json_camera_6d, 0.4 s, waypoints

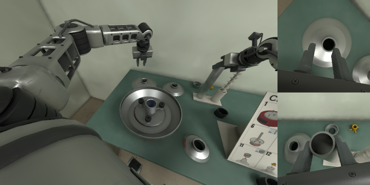R 427 -134 486, 6 0 100, 100 6 -6, 41. L 15 -191 620, -5 43 90, 99 -12 12, 32. Base. Head 35 45. Camera 494, 0 -71 -71
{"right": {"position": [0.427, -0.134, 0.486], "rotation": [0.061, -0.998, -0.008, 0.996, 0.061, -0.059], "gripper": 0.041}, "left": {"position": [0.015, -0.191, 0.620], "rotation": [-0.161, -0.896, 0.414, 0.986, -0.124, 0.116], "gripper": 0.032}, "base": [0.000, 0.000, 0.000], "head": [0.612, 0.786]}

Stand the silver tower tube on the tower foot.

{"right": {"position": [0.425, -0.157, 0.462], "rotation": [0.057, -0.998, 0.005, 0.997, 0.057, -0.054], "gripper": 0.001}, "left": {"position": [0.016, -0.191, 0.620], "rotation": [-0.155, -0.898, 0.413, 0.987, -0.120, 0.112], "gripper": 0.032}, "base": [0.000, 0.000, 0.000], "head": [0.611, 0.786]}
